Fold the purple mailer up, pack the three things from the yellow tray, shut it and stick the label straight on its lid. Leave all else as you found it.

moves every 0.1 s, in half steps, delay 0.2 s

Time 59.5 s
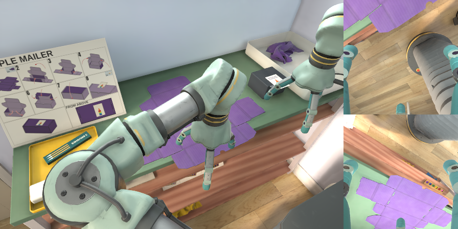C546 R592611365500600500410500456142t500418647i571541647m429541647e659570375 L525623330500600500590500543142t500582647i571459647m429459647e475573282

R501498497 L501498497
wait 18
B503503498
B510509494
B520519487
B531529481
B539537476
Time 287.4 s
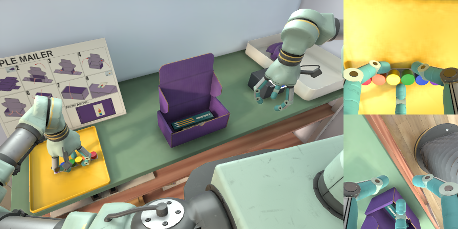C546 R582621382500600500442500418045t500469647i526515647m474515647e652563373 L423660347500600500444500417037t500526646i523487646m477487646e413600277

Lt500493498i492505497m508505497
Lt500490496i487507494m513507494
Lt500490496i487507494m513508494
Lt500491497m514508494
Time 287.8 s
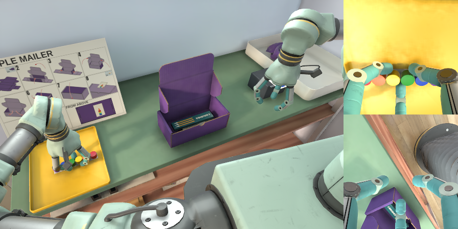C546 R582621382500600500442500418045t500469647i526515647m474515647e652563373 L423660347500600500444500417030t500522646i519490646m479488646e413600277

L502496499i490503496m514509494
L500496500
hold
hold
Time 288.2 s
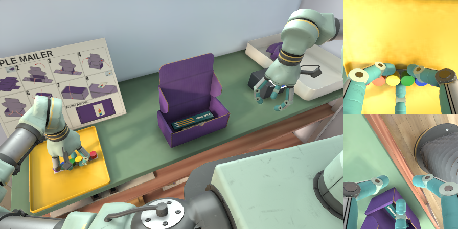C546 R582621381500600500442500418045t500469647i526515647m474515647e652563373 L423660347500600500444500417027t500520645i518491645m480488646e413600277

L502498499i489502496
hold
hold
L502474499
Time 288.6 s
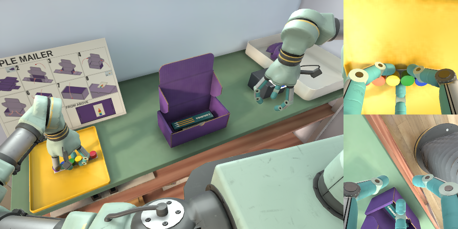C546 R582621382500600500442500418045t500469647i526515647m474515647e652563373 L423660347500600500444500417027t500520645i517491645m479488646e413600277

L504446500
L512412498i489501496m513510493
L529394495
L561404491i490505495m514508494
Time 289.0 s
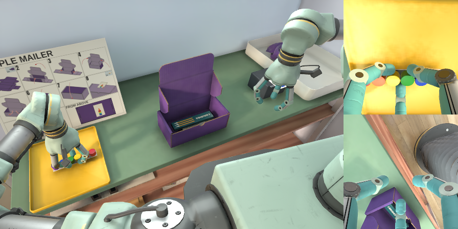C546 R582621382500600500442500418045t500469647i526515647m474515647e652563373 L423655348500600500444500417027t500520646i517491645m479488646e412599278

L593428487501502502500
L618454485504502503500
L628468484
L632474482
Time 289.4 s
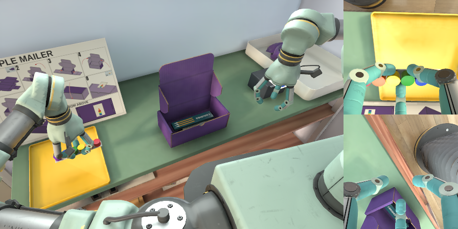C546 R582621381500600500442500418045t500469647i526515647m474515647e652563373 L436640346499600501444500417026t500520646i517492645m479488646e412594281

L632476482503500501500
L633478484
L632478486503500501500
L632480495503500501500
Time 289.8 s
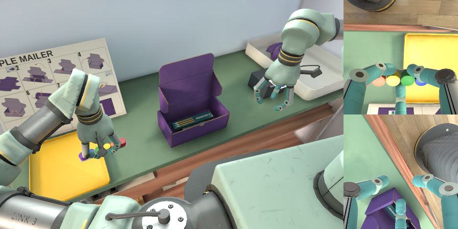C546 R582621382500600500442500418045t500469647i526515647m474515647e652563373 L454637344498600503444501417026t500520646i517492645m479488646e413596287

L631484505503502501500
L631488519503502501500
L628494529503502501500
L625498540503500501500
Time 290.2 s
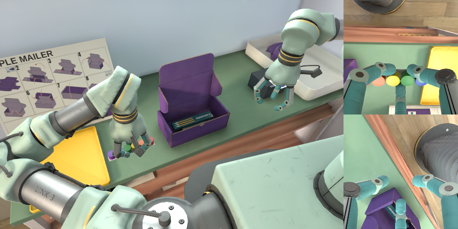C546 R583621382500600500442500418045t500469647i526515647m474515647e652563373 L476634344497600504443502418026t500520646i517492645m479488646e420598305

L623502549504500500500i489502496m513509494
L620504552504500500500
L620504555
L620504555503502501500
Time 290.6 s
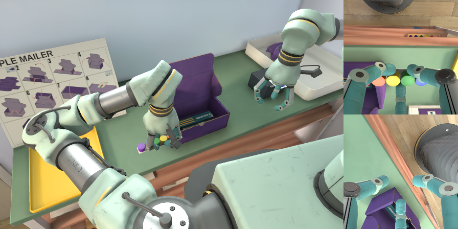C546 R583621382500600500442500418045t500469647i526515647m474515647e652563373 L497634351496600506443503418026t500520646i517492645m479488646e434599328

L618504556504500500500
L609504565505500502500i490504496m514508494
L594504578
L560500600
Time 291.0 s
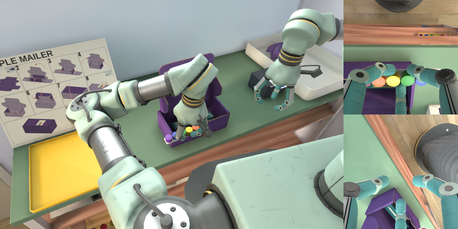C546 R583621382500600500442500418045t500469647i526515647m474515647e652563373 L517635360495600508443503418026t500520646i517491645m479488646e452599344

L524500610
L496498605i490504495
L486498586
L488498552
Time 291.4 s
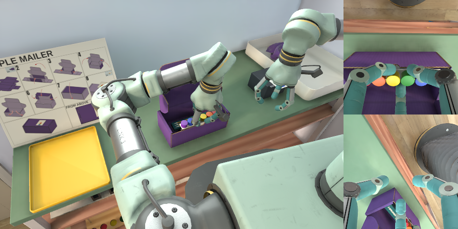C546 R583621382500600500442500418045t500469647i526515647m474515647e652563373 L527636379494599508443504418026t500520646i517492645m479488646e466597352

hold
Li490503496
hold
L498496497
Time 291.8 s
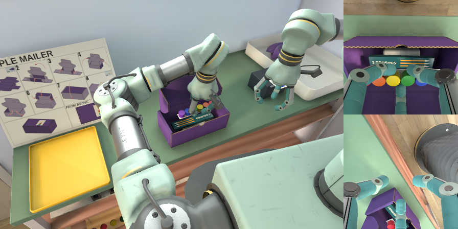C546 R583621382500600500442500418045t500469647i526515647m474515647e652563373 L525636386495599509443504418026t500520645i517492645m479488646e467596352

hold
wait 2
L495496496m513509494
Li489502496
hold
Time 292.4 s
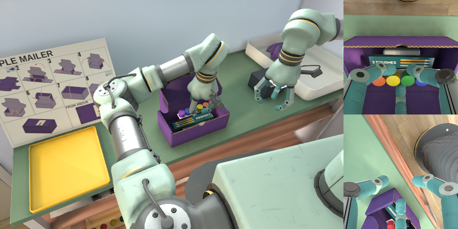C546 R583621382500600500442500418045t500469647i526515647m474515647e652563373 L525636386495599509443505418026t500520645i517492645m479488646e467596352

L498498497
Li490503495
Li491504495m514507493
hold
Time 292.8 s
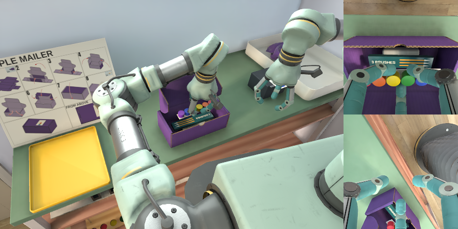C546 R583621382500600500442500418045t500469647i526515647m474515647e652563373 L525636386495599509443505418026t500520645i516492645m479488646e467596352

L497510502
L492532511
L489554517
L488568516i489503496m512508495
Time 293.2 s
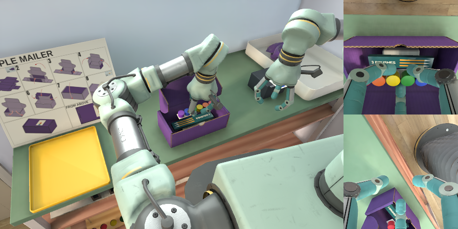C546 R583621382500600500442500418045t500469647i526515647m474515647e652563373 L525638387495599509443504418026t500520645i517493645m480488646e467597352

L491564509
L495546503
L497528499m513508494
L499516498
